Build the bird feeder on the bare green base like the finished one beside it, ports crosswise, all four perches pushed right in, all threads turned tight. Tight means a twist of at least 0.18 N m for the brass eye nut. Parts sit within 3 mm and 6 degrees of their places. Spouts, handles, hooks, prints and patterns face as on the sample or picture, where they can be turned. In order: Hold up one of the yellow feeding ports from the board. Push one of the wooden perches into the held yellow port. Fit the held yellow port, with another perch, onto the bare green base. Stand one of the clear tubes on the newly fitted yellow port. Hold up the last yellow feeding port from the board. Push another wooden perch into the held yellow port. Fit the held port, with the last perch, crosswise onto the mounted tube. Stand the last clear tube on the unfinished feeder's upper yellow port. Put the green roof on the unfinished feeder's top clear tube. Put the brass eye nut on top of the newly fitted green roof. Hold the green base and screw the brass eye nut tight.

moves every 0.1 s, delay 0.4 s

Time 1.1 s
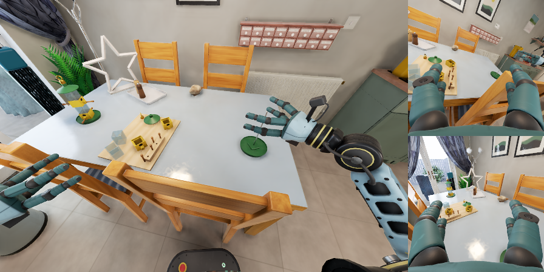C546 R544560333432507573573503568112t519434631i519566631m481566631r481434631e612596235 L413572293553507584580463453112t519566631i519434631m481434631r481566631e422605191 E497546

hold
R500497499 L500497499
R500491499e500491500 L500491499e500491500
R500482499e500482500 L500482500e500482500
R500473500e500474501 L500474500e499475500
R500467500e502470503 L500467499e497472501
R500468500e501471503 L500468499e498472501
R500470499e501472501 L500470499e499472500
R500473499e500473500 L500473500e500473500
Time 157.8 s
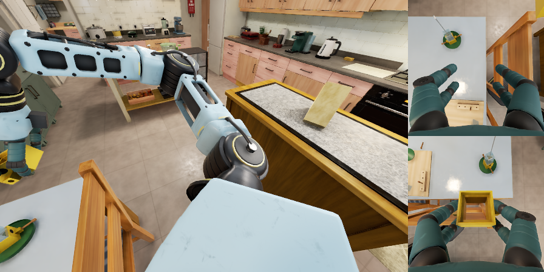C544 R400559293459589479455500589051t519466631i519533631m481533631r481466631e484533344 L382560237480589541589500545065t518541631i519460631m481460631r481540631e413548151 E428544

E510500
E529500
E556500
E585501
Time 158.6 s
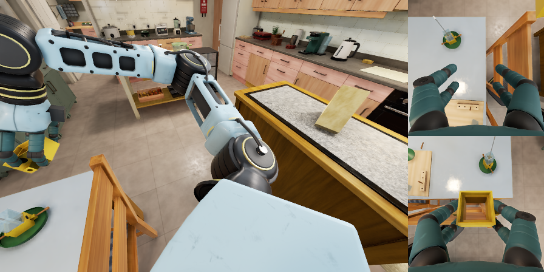C544 R410559306457589485468500595051t519466631i519533631m481533631r481466631e501533345 L384560254486589543595500531065t518541631i519460631m481460631r481540631e403548164 E437544

E669500
E666501
E656501
E639501
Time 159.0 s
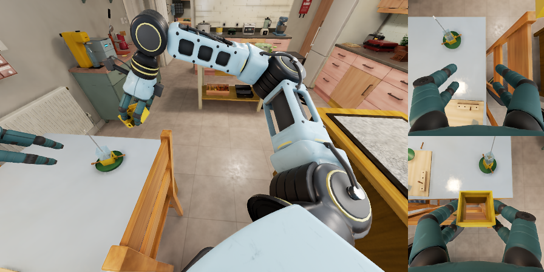C545 R469559343456589511526500597051t519466631i519533631m481533631r481466631e565533325 L418560314512589544596500474065t518541631i519460631m481460631r481540631e384548229 E470544

E617500
E590500
E559500
hold
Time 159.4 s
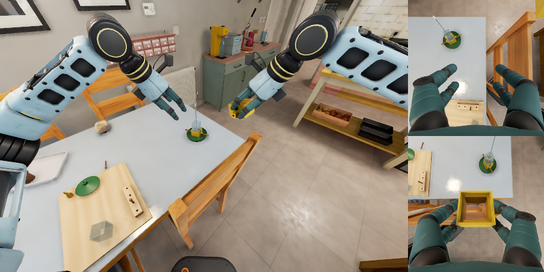C545 R551559336474589537582500557051t519466631i519533631m481533631r481466631e613533260 L493560347538589525556500417065t518541631i519460631m481460631r481540631e412548304 E511544

hold
hold
hold
hold
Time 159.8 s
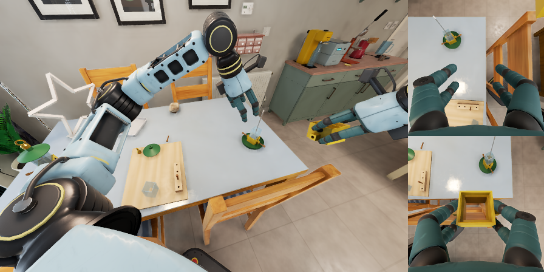C545 R587559310490589544598500522051t519466631i519533631m481533631r481466631e616533216 L538560342544589510521500402065t518541631i519460631m481460631r481540631e446548332 E532545

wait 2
R494500504 L495504503t500488500i500512500m500512500r500488500
R487500509501500502500 L489509508
R475502514503499506500 L481517516501502501500t500488500i500512500m500512500r500488500
R465503516505498512500 L473523525502504502500t500488500i500512500m500512500r500488500
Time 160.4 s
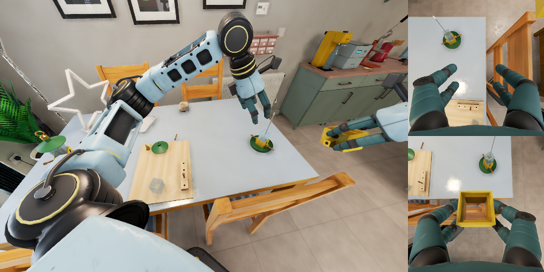C545 R589559308491589545598500519051t519466631i519533631m481533631r481466631e616533213 L541560341545589508519500402065t518541631i519460631m481460631r481540631e449548333 E534545

R458504513508497519500 L467528534503507504500t500498500i500503500m500503500r500497500
R455504509510497525500 L464530541505509505500t500494499i500510498m500510498r500490498
R457504509512497529500 L462530545506512507500t500495500i500505500m500505500r500494500
R461504513513496531500e506528498 L463529547507514508500t500495500i500505500r500495500
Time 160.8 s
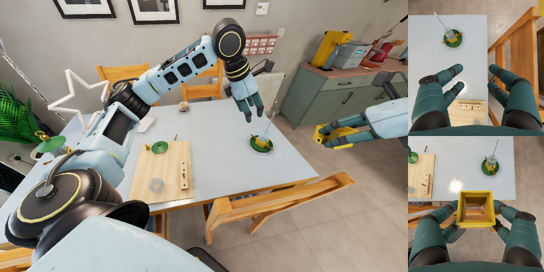C545 R583560312486587547598505520051t519466631i519533631m481533631r481466631e615533217 L536565345544589508517501401037t518526631i519473631m481473631r481527631e444551333 E534545

R465504523514496532500e503531506 L463527549508517509500t500497499i500504499m500504499r500496499
R468504533513496531500e499533516 L463526550509518510500t500492497i500513496m500513496r500487496
R470504543513497530500e494537528 L463526549510519511500t500500501i500500501m500500501r500500501
R472504551512497528500e487539537 L463525548511520511500t500502501i500497501m500497501r500503501
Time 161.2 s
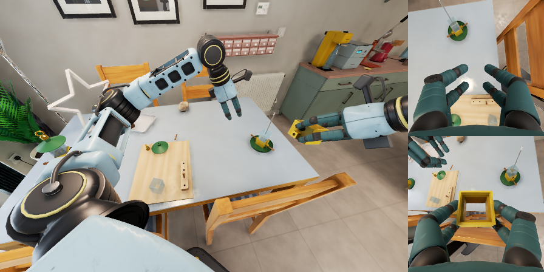C545 R568561316460573555592530526051t519466631i519533631m481533631r481466631e617541217 L524574359539592508504507400024t518520631i519480631m481480631r481520631e436555331 E534545

R474504556511498525500e480539544 L464525546511521512500i500494502m500494502
R475505560510498523500e471539551 L464524543511522512500
R475505562509498521500e463536553 L464525541512523513500
R474504562508499518500 L463526538512524513500
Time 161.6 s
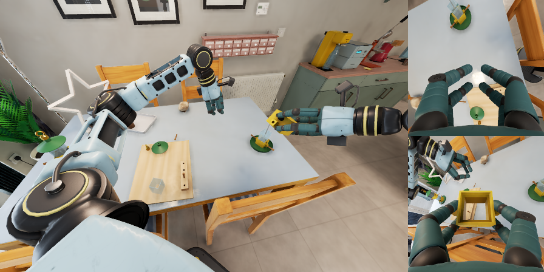C545 R558562329437548561576555536051t519466631i519533631m481533631r481466631e616551224 L512584376531595510482516403018t518518631i519484630m481484630r481516630e434556330 E534545

R474504558507499515500 L463528535512524513500
R474503551506500512500 L462529532513524513500
R477503539 L462530529513525513500
R482502527502501504500 L461532526513525514500
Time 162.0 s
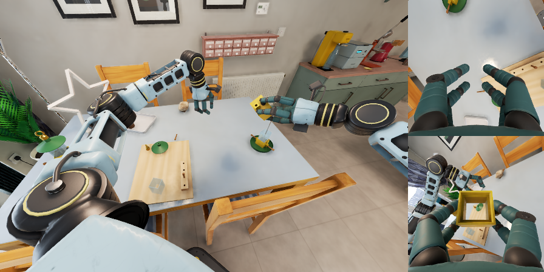C545 R549563349426526562560567544051t519466631i519533631m481533631r481466631e605562240 L500592390521597515456523413022t518519631i519481631m481481631r481519631e434556330 E534545

R489501515501501502500 L462533522513525514500
L461535518513525514500e485506494
L461537515512525514500e482506491
L460539512512524513500e480507490
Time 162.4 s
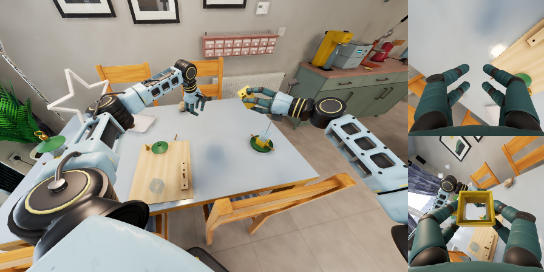C545 R542563364423515562552571547051t519466631i519533631m481533631r481466631e591566253 L488602401513596523431526433022t518520631i519481631m481481631r481519631e432559329 E534545

L461543509512524513500e480508489
L461545506512524513500
L461547504511523512500
L462549503511522512500
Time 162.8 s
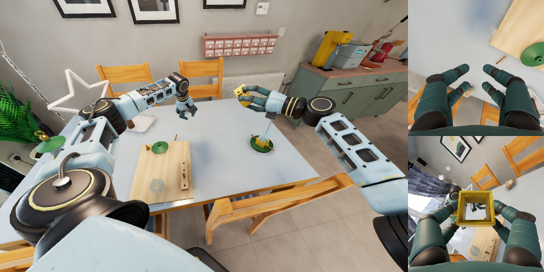C545 R540564366423514563552571547051t519466631i519533631m481533631r481466631e588566255 L475615407506594534411521459022t518520631i519481631m481481631r481519631e426561326 E534545

L465552502510520511500
L469553502509518510500
R500499498 L475553502507515508500
L482549503506511506500
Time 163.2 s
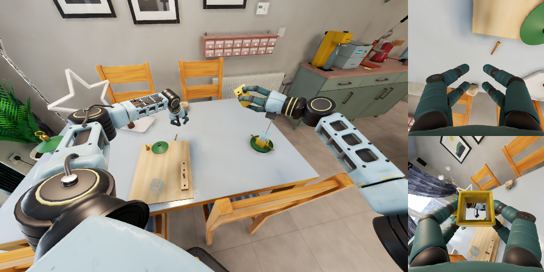C545 R540564366424514563552571547051t519466631i519533631m481533631r481466631e589566255 L462630410504590544402511486022t518520631i519481631m481481631r481519631e419564322 E534545

L488541504504507504500
L494531503503504502500
L498518502
hold
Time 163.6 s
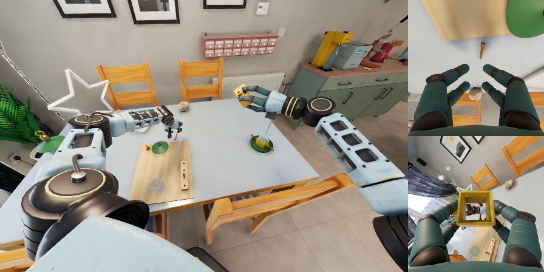C545 R540564366424514563552571547051t519466631i519533631m481533631r481466631e589566255 L453648412504586551400502505022t518520631i519481631m481481631r481519631e419569321 E534545

R500499497
hold
hold
hold
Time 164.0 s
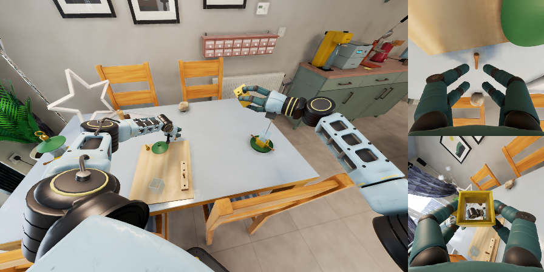C545 R540564366424514563552571547051t519466631i519533631m481533631r481466631e588566255 L451656413505585553400500508022t518520631i519481631m481481631r481519631e422573321 E534545

hold
hold
R502499497 L501498498
L502498498
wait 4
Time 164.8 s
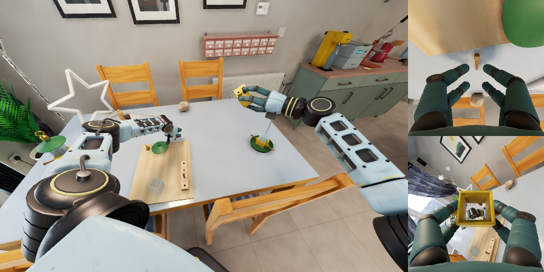C545 R541564366424514563552571547051t519466631i519533631m481533631r481466631e589566255 L451656413504585553400500508022t518520631i519481631m481481631r481519631e422573321 E534545

L499504498t500499499i500503499m500503499r500498499
L498510499500499500500t500495498i500509497m500509497r500492497
L498514500t500498500i500504499m500504499r500497499
L499515501t500495499i500508498m500508498r500492498
L500513501t500503502i500497502m500497502r500504502
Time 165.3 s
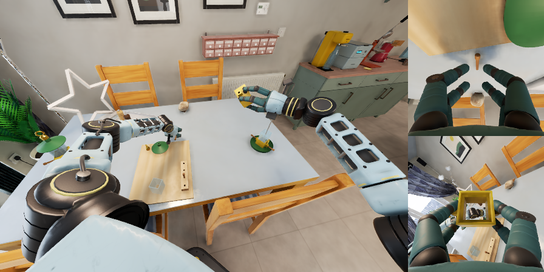C545 R541564366424514563552571547051t519466631i519533631m481533631r481466631e589566255 L452656413504585553400500508022t518519631i519481631m481481631r481519631e422573322 E534545

L500510501t500502501i500495502m500495502r500504502
L500508501
L501507500
hold
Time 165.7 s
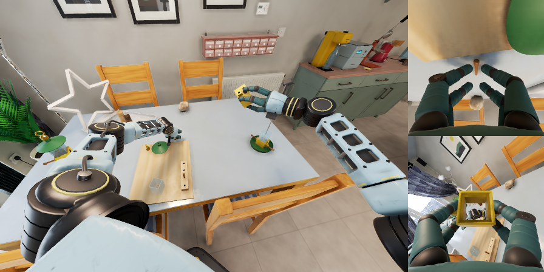C545 R541564366424514563552571547051t519466631i519533631m481533631r481466631e589566255 L451662414504585553400500507014t518517630i519487630m481487630r481514630e425576322 E534545

R500499498
hold
Li500497501
hold
